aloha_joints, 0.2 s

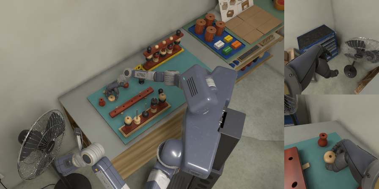R joints 37 52 -67 32 95 -44 -34, 633 -257 34, -8 40 -91, 98 19 0, 30, tips 15 15 124, 15 77 125, 6 43 74, -10 40 66, -22 39 60. L joints 80 99 -59 100 78 -85 74, 497 383 495, 29 -29 -91, -70 -71 0, 37, tips 15 -11 124, 15 -83 126, 6 -43 74, -10 -40 66, -21 -39 59. Torso joints 687. Base. Camera 31 686 1650, 21 -53 -82, -93 -38 1
[1.401, 1.722, -1.029, 1.749, 1.355, -1.478, 1.292, 0.39, 0.015, -0.011, 0.124, 0.015, -0.083, 0.126, 0.006, -0.043, 0.074, -0.010, -0.040, 0.066, -0.021, -0.039, 0.059, 0.645, 0.902, -1.164, 0.558, 1.652, -0.769, -0.592, 0.32, 0.015, 0.015, 0.124, 0.015, 0.077, 0.125, 0.006, 0.043, 0.074, -0.010, 0.040, 0.066, -0.022, 0.039, 0.060, 0.687, 0.000, 0.000, 0.000]

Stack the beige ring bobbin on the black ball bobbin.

[1.400, 1.722, -1.029, 1.749, 1.355, -1.478, 1.292, 0.39, 0.015, -0.011, 0.124, 0.015, -0.083, 0.126, 0.006, -0.043, 0.074, -0.010, -0.041, 0.066, -0.021, -0.039, 0.059, 0.645, 0.902, -1.165, 0.558, 1.651, -0.768, -0.591, 0.14, 0.016, 0.027, 0.123, 0.016, 0.064, 0.124, 0.007, 0.043, 0.071, -0.010, 0.040, 0.063, -0.021, 0.040, 0.058, 0.687, 0.000, 0.000, 0.000]
